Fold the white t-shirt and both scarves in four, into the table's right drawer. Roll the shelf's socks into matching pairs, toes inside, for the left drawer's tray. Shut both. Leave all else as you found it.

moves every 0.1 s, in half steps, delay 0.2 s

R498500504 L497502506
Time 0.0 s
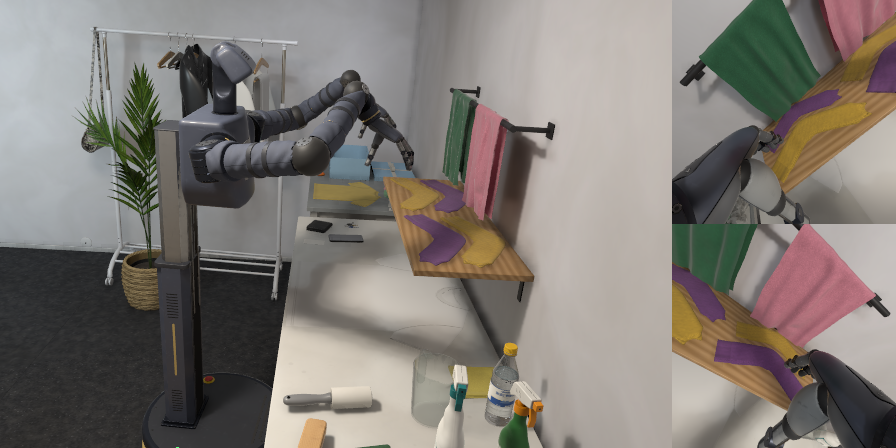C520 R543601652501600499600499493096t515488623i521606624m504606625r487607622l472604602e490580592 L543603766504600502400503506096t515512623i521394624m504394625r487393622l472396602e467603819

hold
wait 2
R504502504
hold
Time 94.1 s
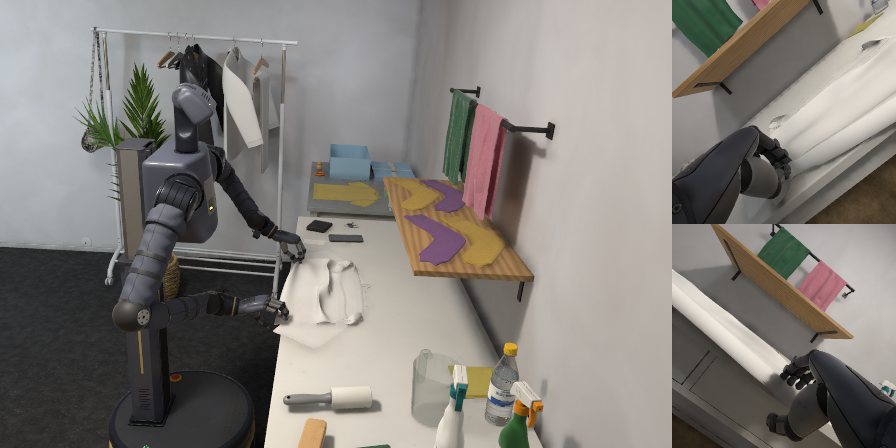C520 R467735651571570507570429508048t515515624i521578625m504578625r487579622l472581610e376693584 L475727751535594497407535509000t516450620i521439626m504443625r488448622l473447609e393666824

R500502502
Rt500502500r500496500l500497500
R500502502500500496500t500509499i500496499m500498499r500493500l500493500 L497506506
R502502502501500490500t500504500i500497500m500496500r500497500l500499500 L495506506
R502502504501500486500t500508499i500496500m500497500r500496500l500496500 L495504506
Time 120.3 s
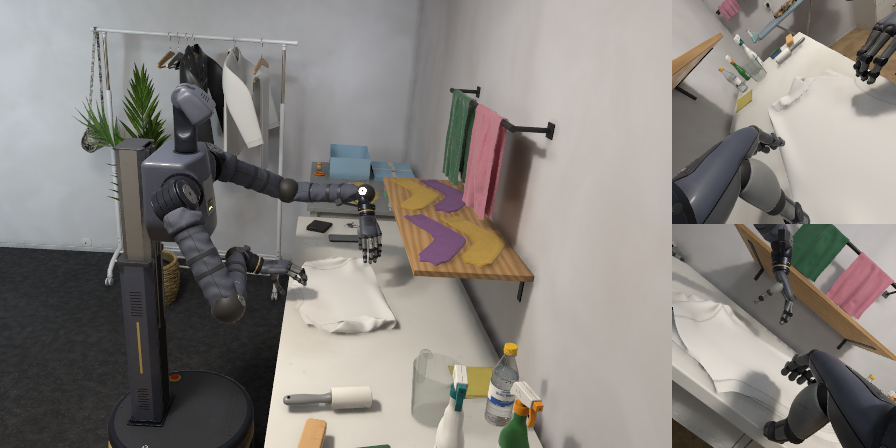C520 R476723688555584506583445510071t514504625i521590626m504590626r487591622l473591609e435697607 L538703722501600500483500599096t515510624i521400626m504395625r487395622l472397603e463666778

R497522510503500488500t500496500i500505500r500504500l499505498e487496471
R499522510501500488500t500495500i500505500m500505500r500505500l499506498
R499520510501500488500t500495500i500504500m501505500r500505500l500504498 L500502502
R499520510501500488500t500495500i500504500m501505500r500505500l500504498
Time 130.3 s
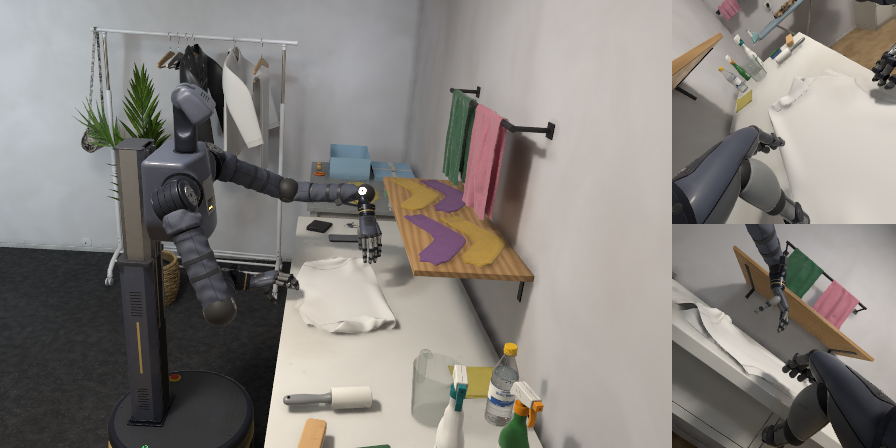C520 R471732692572569507569428507083t515498624i521596625m504596625r487597622l472597606e429702612 L537703722501600500483500599096t515510624i521400626m504395625r487395622l472397603e463665778

R512508503t500495500i500505500m500505500r500504500l500504498
R514508503r500503500
R516510504t500496499i500503499m500504500r500505500l499506497
R514510503m500503500
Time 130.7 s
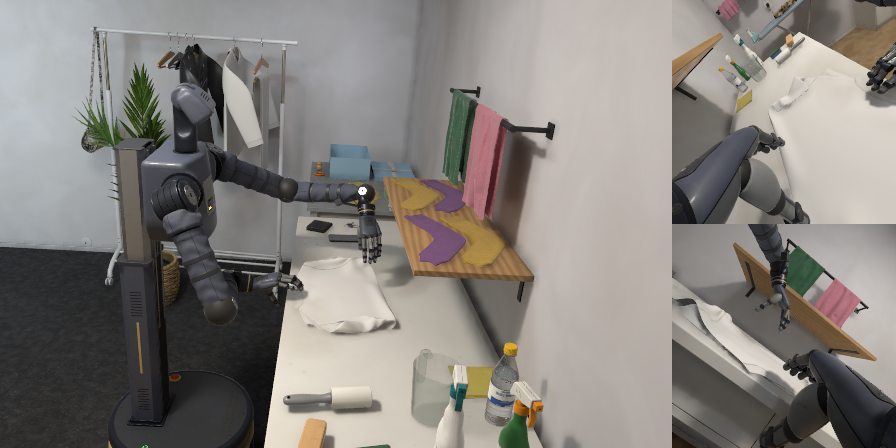C520 R474734692572570507569428507094t515492624i521602625m504601625r487601622l472598605e430702612 L537703722501600500483500599096t515510624i521400626m504395625r487395622l472397603e463665778

R508516503l500502499
R502522502i500501500
R500522502
R500516504
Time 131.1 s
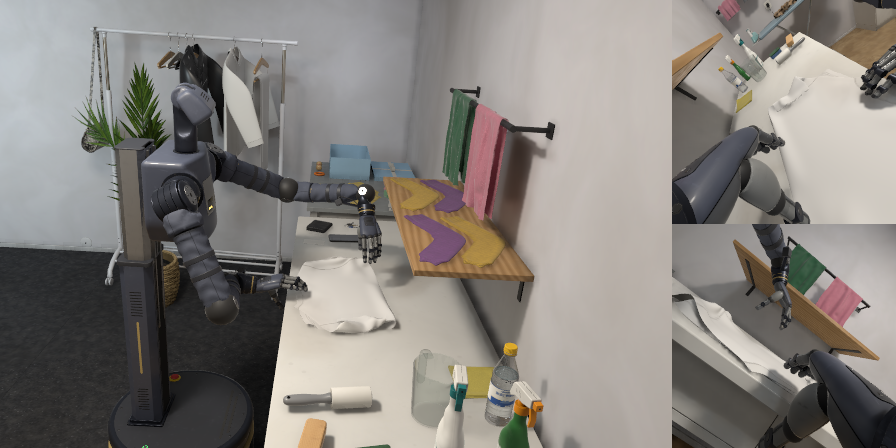C520 R476736692572569507569428507096t515490623i521604624m504604625r487605622l472603603e430702613 L537703722501600500483500599096t515510624i521400626m504395625r487395622l472397603e463665778

R500516504
R500516502
R500516502e501490472
R498514502t500502501i500498501m500498500r500497500l500498501
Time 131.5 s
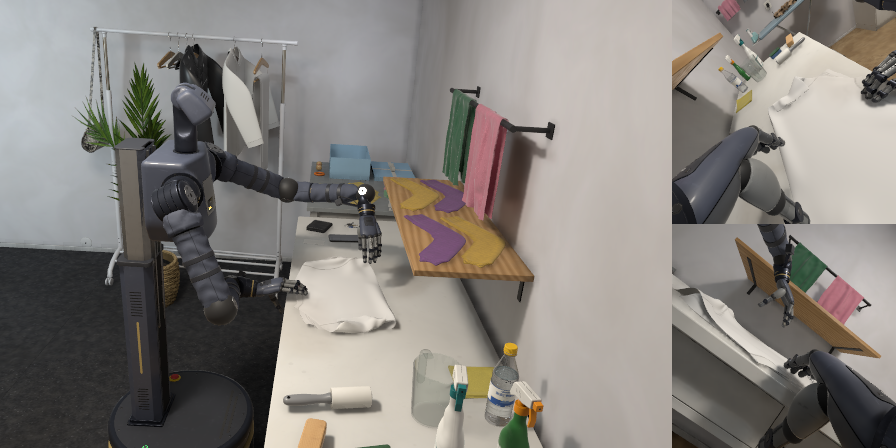C520 R476739692572569507569428507096t515490623i521604625m504604625r487605622l472603603e429703613 L537703722501600500483500599096t515510624i521400626m504395625r487395622l472397603e463665778

hold
R496504502500500500500t500505501i500495501m500495500l500498501
R496502502t500506501i500497501m500498500r500496500l500497502
R494500501500500500500t500517503i499491503m500495501r500496500
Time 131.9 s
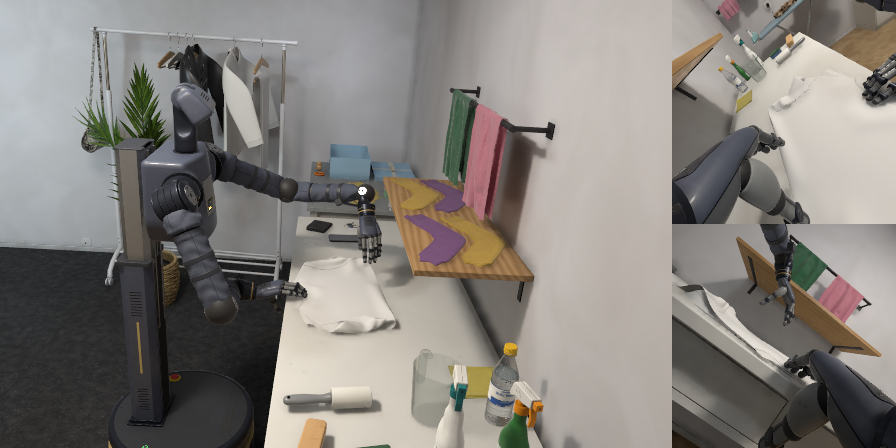C520 R476741692572569507569428507096t515491624i521604625m504605625r487603622l472601604e429702614 L537703722501600500483500599096t515510624i521400626m504395625r487395622l472397603e463665778

Rt500502500i500494501m500494501l500499501
R496500502t500501499i500495500m500495500r500496500l500497502
R494500501i500501500m500496500r500496500
R494502501500500498500t500500499i500502500m500496500r500496500l500496502
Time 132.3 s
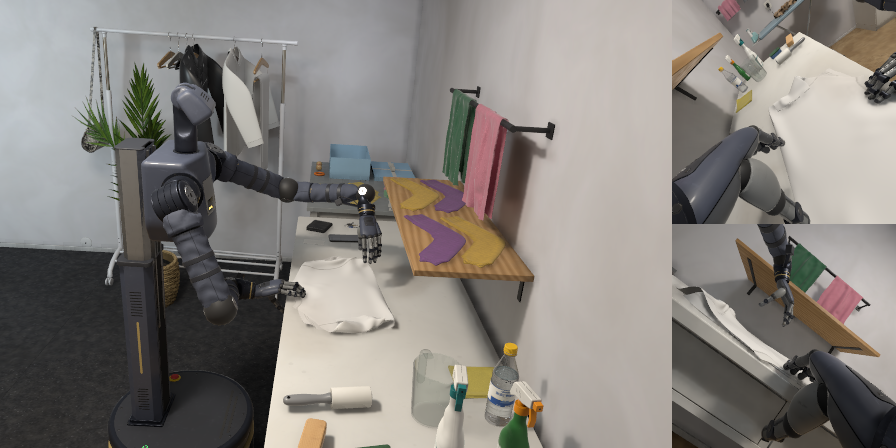C520 R475740692572569507568427507084t515501626i521600626m504600626r487599622l472598605e429703614 L537703722501600500483500599096t515510624i521400626m504395625r487395622l472397603e463665778

R496500502t500503500m500495500r500496500l500498501
R496500502t500505500r500496500l500497501
R496500502i500503499m500495500r500496500
R496500502t500504500m500495500r500496500l500496501
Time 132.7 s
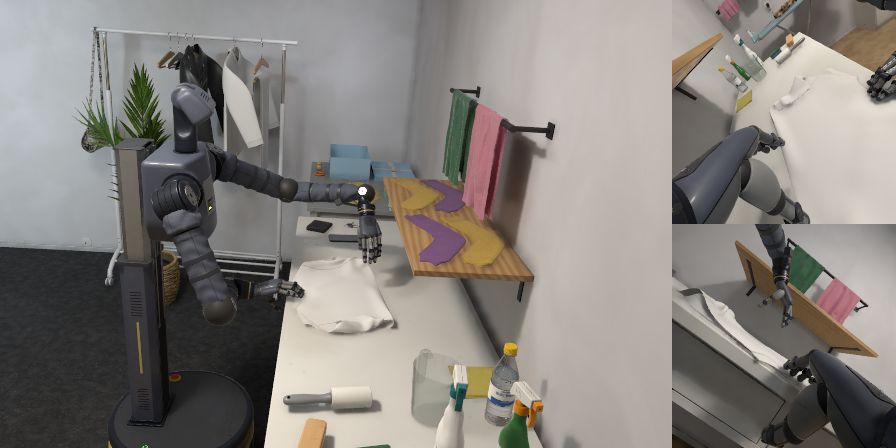C520 R474739692573568508568427507083t515500624i521601626m504597625r487594622l472594608e429703613 L537703722501600500483500599096t515510624i521400626m504395625r487395622l472397603e463665778

R496498502500500498500t500504500m500495500r500496500
R496498502t500504500m500495500r500496500l500496501
R496500504t500504500m500495500r500495500
R496500504t500504500m500495500r500495500l500495500
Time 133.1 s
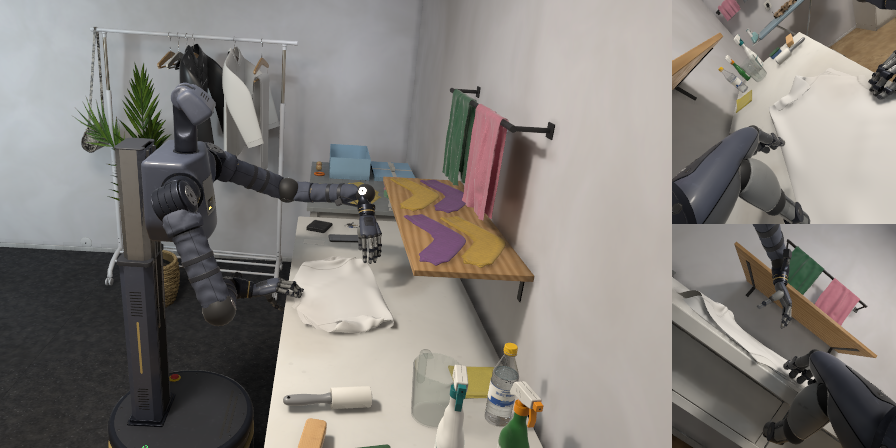C520 R473738692573568508567426507077t515506624i521603625m504592625r487590622l472589609e428703613 L537703722501600500483500599096t515510624i521400626m504395625r487395622l472397603e463665778

R496498502500500498500t500504500m500495500r500495500
R496498502t500504500m500495500r500495500l500496500
R496500502t500504500m500495500r500495500
R496500502m500495500r500495500l500496500
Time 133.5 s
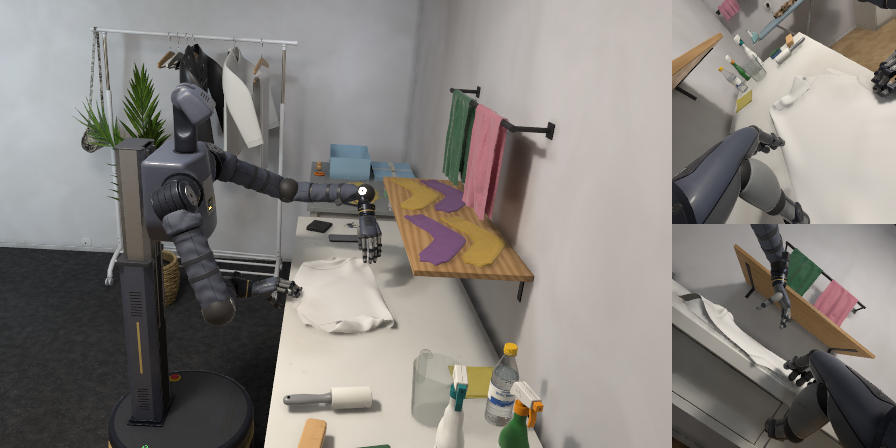C520 R472737692574567508567426507070t515510624i521603625m504587625r487584622l472584609e428703613 L537703722501600500483500599096t515510624i521400626m504395625r487395622l472397603e463665778

R496500502498500498500t500503500m500495500r500496500
R496500502t500503500m500495500r500495500l500495500
R496500502500500498500t500503500m500495500r500496500
R496500502t500503500m500495500
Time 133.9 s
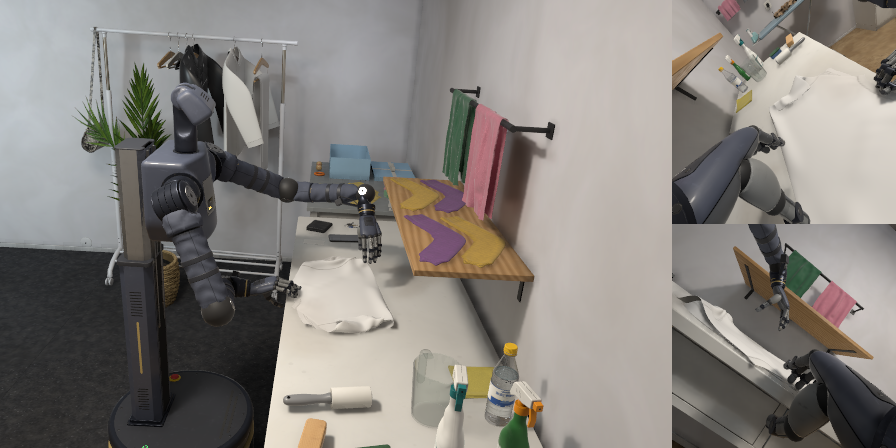C520 R471737692574566507566425507064t515514624i521603625m504582626r487579622l472580609e427703613 L537703722501600500483500599096t515510624i521400626m504395625r487395622l472397603e463665778

Rt500503500m500495500
Rt500503500m500495500
R500502504t501509499i500495502m500496499r500510500l500510500
Rt500501500i500498500r500499500l501500500
